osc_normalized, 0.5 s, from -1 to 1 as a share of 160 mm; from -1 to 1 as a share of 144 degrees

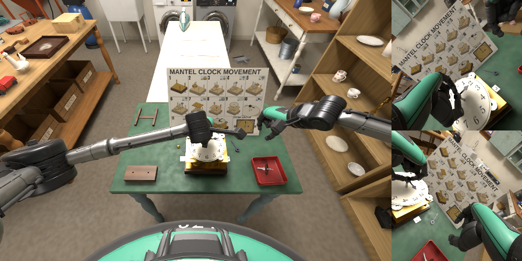R 428 -240 1034, 1 1 -100, 94 34 1, 17, tips 15 24 124, 15 69 125, 6 43 74, -10 40 66, -21 39 60. L 418 -36 1002, 0 0 -100, -99 16 0, 5, tips 18 -32 106, 19 -60 108, 7 -44 64, -10 -42 58, -22 -41 52. Base. Head 0 52. Camera 77 0 1489, 62 0 -78, 0 -100 0

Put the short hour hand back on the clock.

[0.000, 0.000, 0.000, 0.000, 0.000, 0.000, 0.64, 0.000, 0.000, 0.000, 0.000, 0.000, 0.000, 0.000, 0.000, 0.000, 0.000, 0.000, 0.000, 0.000, 0.000, 0.000, 0.001, 0.003, -0.078, 0.000, 0.000, -0.025, 0.98, 0.000, 0.000, 0.000, 0.000, 0.000, 0.000, 0.000, 0.000, 0.000, 0.000, 0.000, 0.000, 0.000, 0.000, 0.000, 0.000, 0.000, 0.000, 0.000, 0.000]
